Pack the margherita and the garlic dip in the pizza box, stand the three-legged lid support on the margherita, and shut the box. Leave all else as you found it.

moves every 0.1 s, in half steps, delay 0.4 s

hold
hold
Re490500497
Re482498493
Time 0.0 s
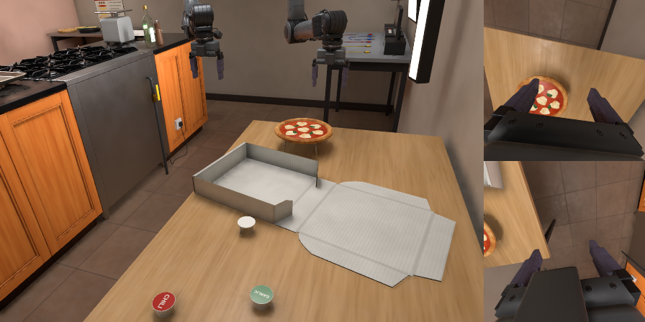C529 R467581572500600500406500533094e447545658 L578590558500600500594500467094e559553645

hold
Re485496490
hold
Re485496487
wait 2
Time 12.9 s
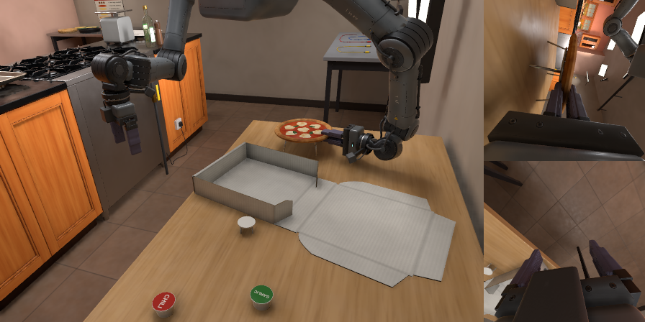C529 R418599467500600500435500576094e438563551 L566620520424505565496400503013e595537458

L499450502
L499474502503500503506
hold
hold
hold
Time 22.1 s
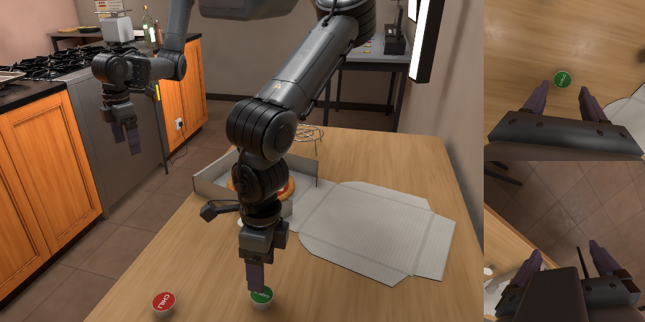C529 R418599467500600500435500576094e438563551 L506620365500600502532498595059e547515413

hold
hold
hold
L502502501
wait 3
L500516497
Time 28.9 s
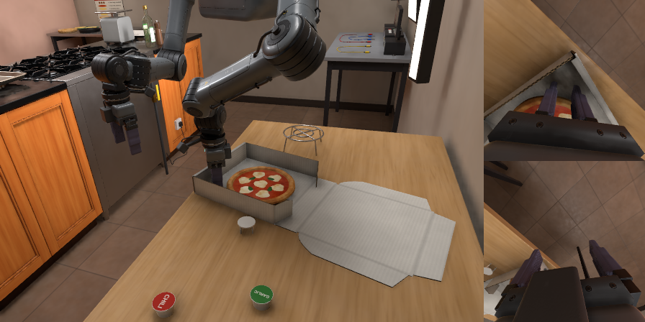C529 R418599467500600500435500576094e438563551 L478633465500600500483500598029e526529419

hold
hold
hold
hold
hold
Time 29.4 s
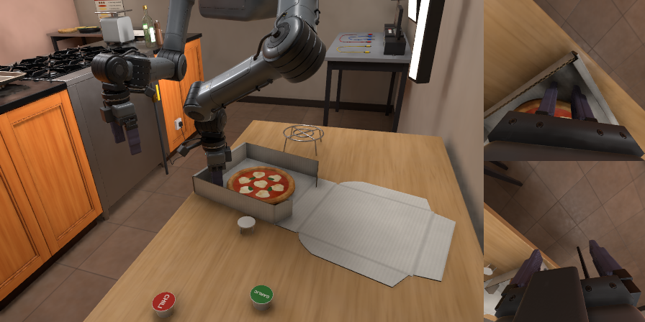C529 R418599467500600500435500576094e438563551 L478635465500600500482500598036e526530419

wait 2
L500480500
L500456500
L498432499
L500418500
L503422497501500498500
L503436490502498494504e493462484
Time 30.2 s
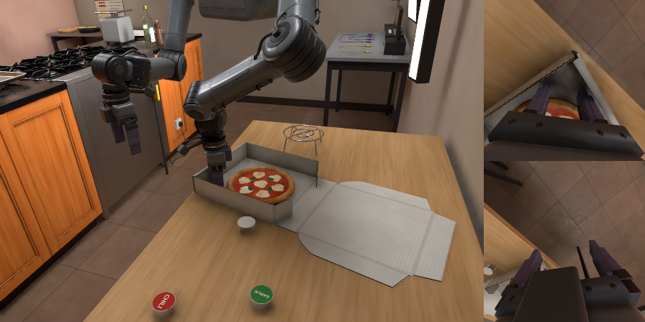C529 R418600467500600500435500576094e438563551 L478633465500600500482500598051e526529419

L508448465505492488500e489442478
L513458438505490481506e495428475
L518472409507488479500e506422477
L524486390508486478500e507426482
L526498381508484475500e506452489
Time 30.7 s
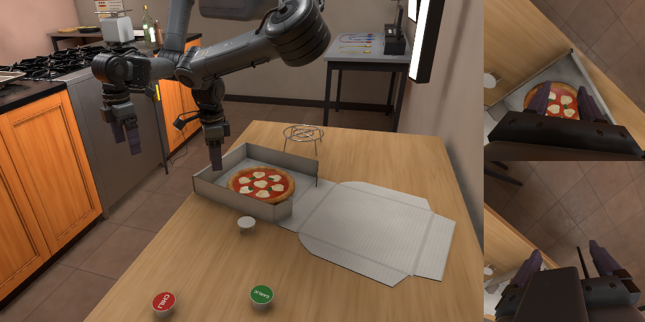C529 R418600467500600500435500576094e438563551 L479613464501600501481500598051e526520414

L526508384506486477500e501478496
L531522396508488478500e487492500
L534532409507488479500e469498503
L529540436503490484500e469510506
L526542462502492488500
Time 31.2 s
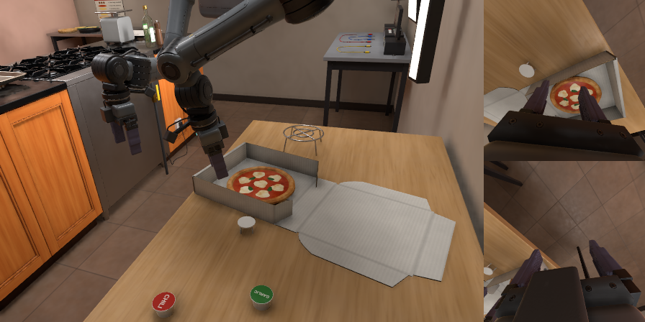C529 R418599466500600500435500576094e438563551 L484607438521597508469498595057e527501409

L524542484502494491500
L518536494501496493500
L510522500
hold
hold
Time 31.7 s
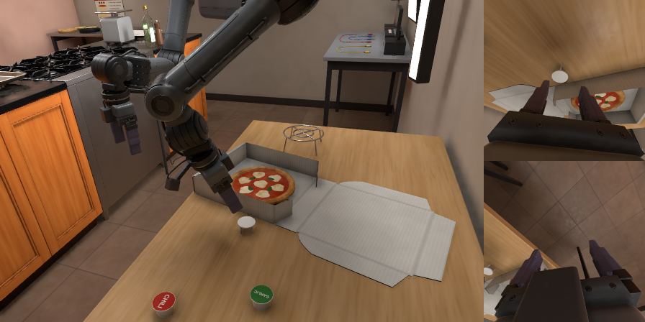C529 R418599466500600500435500576094e438563551 L492616417536592517458499591057e521503410

hold
hold
hold
L506514502
L513530506
